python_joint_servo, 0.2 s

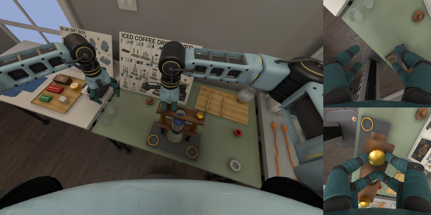R joints 84 25 -86 107 -95 93 -95, 401 -26 1064, 0 0 -100, 100 -4 0, 22, tips 18 -19 130, 19 19 131, -19 5 125, -19 -5 124. L joints 89 57 -94 107 -92 86 -10, 464 239 1052, 0 0 -100, 50 -87 0, 62, tips 19 39 131, 19 -39 131, -19 -39 131, -19 39 131. Torso joints 812. Base. Head 0 58. Camera 124 1 1497, 53 0 -85, 0 -100 0
right.servo_j([1.463, 0.430, -1.507, 1.876, -1.663, 1.614, -1.662])
right.gripper.move(0.022)
right.move_thumb(0.018, -0.019, 0.130)
right.move_index(0.019, 0.019, 0.131)
right.move_middle(-0.019, 0.005, 0.125)
right.move_ring(-0.019, -0.005, 0.124)
left.servo_j([1.557, 0.998, -1.635, 1.861, -1.600, 1.500, -0.181])
left.gripper.move(0.062)
left.move_thumb(0.019, 0.039, 0.131)
left.move_index(0.019, -0.039, 0.131)
left.move_middle(-0.019, -0.039, 0.131)
left.move_ring(-0.019, 0.039, 0.131)
torso.move(0.812)
base.move(0.000, 0.000, 0.000)
head.move(0.001, 1.012)

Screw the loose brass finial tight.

right.servo_j([1.444, 0.418, -1.487, 1.901, -1.667, 1.635, -0.932])
right.gripper.move(0.007)
right.move_thumb(0.018, 0.012, 0.113)
right.move_index(0.019, -0.026, 0.100)
right.move_middle(-0.019, -0.021, 0.105)
right.move_ring(-0.019, 0.021, 0.105)
left.gripper.move(0.063)
left.move_index(0.019, -0.040, 0.131)
head.move(-0.001, 1.010)
